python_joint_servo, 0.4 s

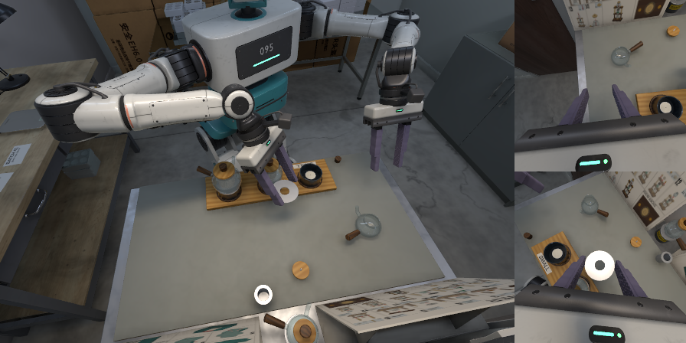R joints 119 59 -111 130 -98 65 51, 453 -186 130, 44 17 -88, 38 -93 0, 71. L joints 91 35 -82 100 -105 76 39, 564 89 124, 41 -21 -89, -45 -89 0, 57. Torso joints 226. Base. Camera 692 -431 648, -51 34 -79, 61 79 -4
right.servo_j([2.077, 1.032, -1.939, 2.262, -1.705, 1.140, 0.883])
right.gripper.move(0.071)
left.servo_j([1.581, 0.616, -1.434, 1.747, -1.833, 1.329, 0.678])
left.gripper.move(0.057)
torso.move(0.226)
base.move(0.000, 0.000, 0.000)

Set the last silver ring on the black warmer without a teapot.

right.servo_j([2.050, 0.786, -1.886, 2.247, -1.676, 1.070, 0.931])
right.gripper.move(0.067)
left.servo_j([1.559, 0.355, -1.446, 1.430, -1.833, 1.257, 0.510])
